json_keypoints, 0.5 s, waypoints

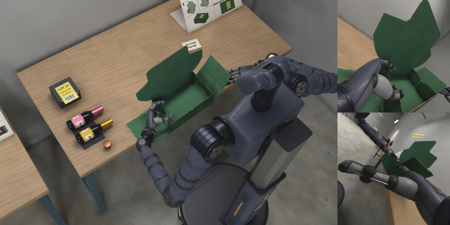R 345 -265 848, 13 41 -90, 28 86 43, 96, tips 122 2 32, 29 145 95, 5 152 104, -18 145 97, -39 125 83. L 438 128 865, -5 -99 -11, -99 6 -14, 62, tips 23 -9 124, 24 -86 125, 8 -87 125, -10 -41 65, -21 -39 59. Base. Camera -336 769 2502, 39 -34 -86, -60 -80 4
{"right": {"points": [328.6, -313.9, 957.0, 328.0, -315.0, 823.7, 361.1, -215.4, 873.3], "thumb": [122.4, 2.4, 32.4], "index": [28.6, 144.9, 95.0], "middle": [4.7, 151.9, 103.8], "ring": [-17.6, 145.3, 97.4], "little": [-38.8, 125.1, 82.8]}, "left": {"points": [443.7, 247.2, 877.7, 397.3, 130.6, 859.5, 478.6, 125.5, 870.8], "thumb": [23.1, -8.9, 124.0], "index": [24.1, -85.5, 125.4], "middle": [8.0, -86.8, 124.8], "ring": [-9.5, -40.6, 65.0], "little": [-20.9, -38.9, 58.9]}, "base": [0.0, 0.0, 0.000]}

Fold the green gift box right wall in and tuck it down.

{"right": {"points": [364.0, -291.6, 968.7, 363.6, -287.6, 835.5, 374.7, -185.3, 889.0], "thumb": [122.1, 0.7, 32.1], "index": [26.5, 142.8, 97.8], "middle": [3.9, 158.8, 94.2], "ring": [-17.8, 148.0, 93.0], "little": [-38.8, 125.4, 82.9]}, "left": {"points": [444.0, 245.8, 872.3, 397.8, 129.1, 854.2, 478.9, 124.1, 865.3], "thumb": [15.1, -9.2, 124.7], "index": [24.2, -85.7, 125.4], "middle": [6.4, -86.0, 124.9], "ring": [-9.5, -40.6, 65.1], "little": [-20.7, -38.9, 58.9]}}
